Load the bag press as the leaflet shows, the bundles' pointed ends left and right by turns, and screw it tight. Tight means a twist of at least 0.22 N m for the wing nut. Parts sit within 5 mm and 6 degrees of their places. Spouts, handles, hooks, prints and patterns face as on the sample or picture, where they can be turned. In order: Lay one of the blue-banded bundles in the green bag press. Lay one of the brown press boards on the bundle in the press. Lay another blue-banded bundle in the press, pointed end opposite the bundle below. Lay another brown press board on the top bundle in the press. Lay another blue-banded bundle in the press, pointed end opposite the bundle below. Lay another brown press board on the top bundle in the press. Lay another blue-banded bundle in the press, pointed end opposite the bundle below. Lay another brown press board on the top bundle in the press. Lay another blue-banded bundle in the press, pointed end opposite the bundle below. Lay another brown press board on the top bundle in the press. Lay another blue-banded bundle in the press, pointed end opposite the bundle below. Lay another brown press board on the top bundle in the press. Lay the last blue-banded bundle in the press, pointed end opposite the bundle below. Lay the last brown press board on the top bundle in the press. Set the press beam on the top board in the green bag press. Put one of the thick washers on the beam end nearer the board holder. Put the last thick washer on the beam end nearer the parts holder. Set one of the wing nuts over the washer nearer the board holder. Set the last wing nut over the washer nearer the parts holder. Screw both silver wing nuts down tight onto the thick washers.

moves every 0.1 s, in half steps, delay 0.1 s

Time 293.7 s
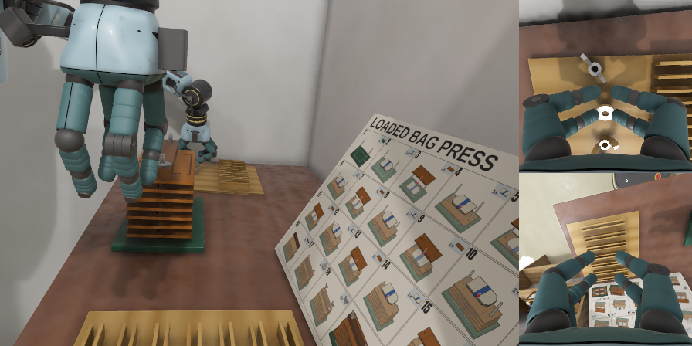C516 R472526329500600500501500600025t519479630i519521631m481521631r481479631e413480281 L456573537498596529600500508011t519514609i519486609m481484611r481516610e386491526

L496362461
L494368435m500505497
L492378414m500506497r500494497
L493390395m500506496
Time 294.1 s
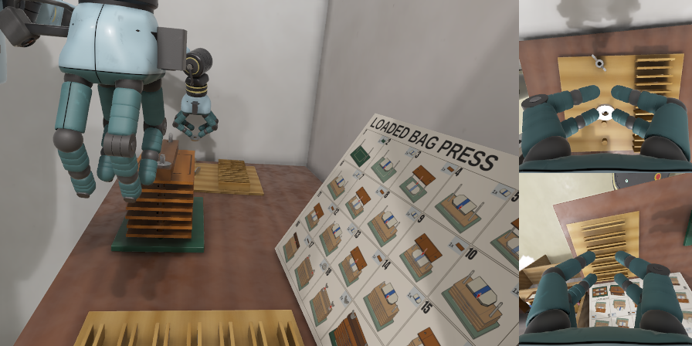C516 R472526329500600500501500600025t519479630i519521631m481521631r481479631e413480281 L456551530498596529600499507012t519514609i519486609m481484611r481516611e382486527

L491404383r500494496
L491432369m500507495r500493496
L489462357
L489486350r500493495e571508480
